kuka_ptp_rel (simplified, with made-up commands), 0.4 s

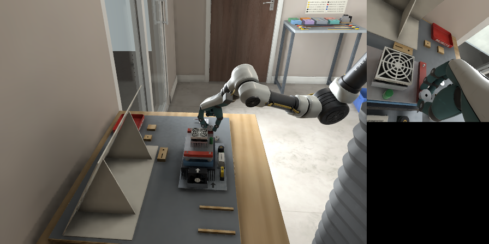R joints 9 18 103 -5 -84 39, 467 -382 953, -1 0 -100, 79 -62 -1, 15, tips 17 31 124, 24 61 125, 6 62 125, -10 40 61, -21 39 55. Torso joints 454. Base. Camera 703 396 1466, -15 -84 -52, -98 19 -2

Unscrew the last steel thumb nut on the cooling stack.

PTP_REL {A1 -3.39, A2 17.45, A3 0.54, A4 40.35, A5 12.18, A6 -36.16}
GRIP(0.6)
SET_ring({ring_x 0.1, ring_y 0.9, ring_z -1.3})
SET_little({little_x -0.3, little_y 0.9, little_z -1.0})
